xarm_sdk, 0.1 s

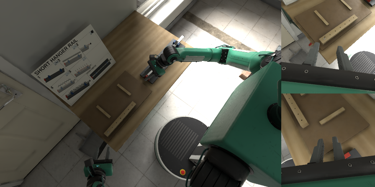R 548 -32 115, 30 66 -69, 91 -42 -1, 20. L 439 424 198, 49 -54 -68, -74 -67 0, 40. Base. Camera 297 324 1006, 22 -27 -94, -77 -63 0
right.set_servo_cartesian([548.4, -32.1, 115.2, -179.1, -46.2, 64.3])
right.set_gripper_position(153)
left.set_servo_cartesian([439.4, 424.1, 198.5, -179.7, -47.1, -48.2])
left.set_gripper_position(309)
base.move(0.0, 0.0, 0.0)

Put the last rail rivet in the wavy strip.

right.set_servo_cartesian([542.9, 22.7, 116.2, -179.4, -46.6, 66.0])
left.set_servo_cartesian([439.3, 424.4, 198.3, -179.8, -47.2, -48.1])
